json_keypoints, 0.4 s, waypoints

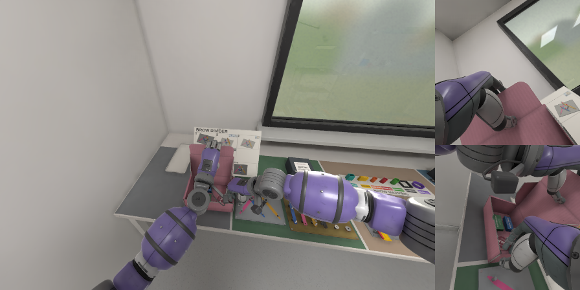R 466 -58 87, 0 0 -100, 62 78 1, 16, tips 15 31 125, 21 63 125, 4 61 124, -13 64 121. L 597 16 234, 90 -17 -40, -39 7 -92, 34, tips 15 -24 124, 21 -78 126, 4 -69 125, -13 -70 122. Base. Camera 152 3 635, 77 3 -64, 3 -100 0
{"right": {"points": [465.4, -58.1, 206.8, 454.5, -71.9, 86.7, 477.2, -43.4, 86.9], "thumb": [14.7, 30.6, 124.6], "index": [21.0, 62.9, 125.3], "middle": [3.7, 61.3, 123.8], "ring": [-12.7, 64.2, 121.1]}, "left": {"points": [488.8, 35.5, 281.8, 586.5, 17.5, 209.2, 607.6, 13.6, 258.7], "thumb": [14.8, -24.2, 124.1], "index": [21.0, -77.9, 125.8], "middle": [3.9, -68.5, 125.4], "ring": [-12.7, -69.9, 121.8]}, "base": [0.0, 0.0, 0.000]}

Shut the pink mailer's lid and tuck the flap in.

{"right": {"points": [465.7, -59.8, 201.9, 453.2, -75.2, 82.1, 477.1, -45.4, 81.8], "thumb": [14.8, 30.5, 124.7], "index": [21.0, 62.7, 125.9], "middle": [3.8, 65.3, 126.8], "ring": [-12.7, 64.5, 121.2]}, "left": {"points": [481.1, 36.2, 273.4, 586.4, 16.2, 218.4, 594.4, 14.7, 238.7], "thumb": [16.6, -44.4, 118.7], "index": [20.7, -60.6, 122.5], "middle": [3.9, -63.8, 123.3], "ring": [-12.3, -64.4, 121.0]}}
